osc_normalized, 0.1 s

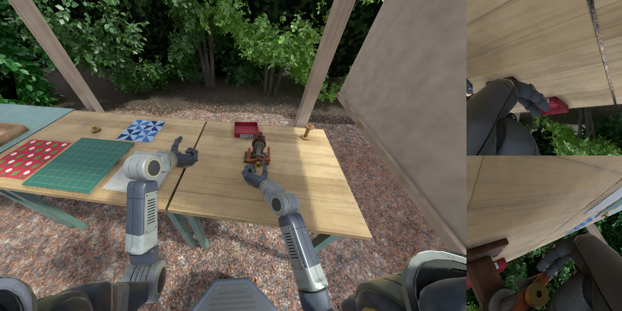R 555 -128 120, 98 -19 0, 16 83 -54, 48, tips 14 14 125, 24 76 125, 7 77 125, -10 40 66, -21 39 60. L 588 158 221, 100 -9 0, 4 45 89, 60, tips 15 -9 124, 24 -84 125, 6 -84 125, -10 -40 66, -21 -39 60. Base. Camera 114 -4 637, 70 -4 -71, -5 -100 0

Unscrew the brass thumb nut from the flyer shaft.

[-0.003, -0.016, 0.011, 0.000, 0.000, 0.000, 0.06, 0.000, 0.000, 0.000, 0.000, 0.000, 0.000, 0.000, 0.000, 0.000, 0.000, 0.000, 0.000, 0.000, 0.000, 0.000, 0.000, 0.000, 0.000, 0.000, 0.000, 0.000, -0.26, 0.000, 0.000, 0.000, 0.000, 0.000, 0.000, 0.000, 0.000, 0.000, 0.000, 0.000, 0.000, 0.000, 0.000, 0.000, 0.000, 0.000, 0.000]
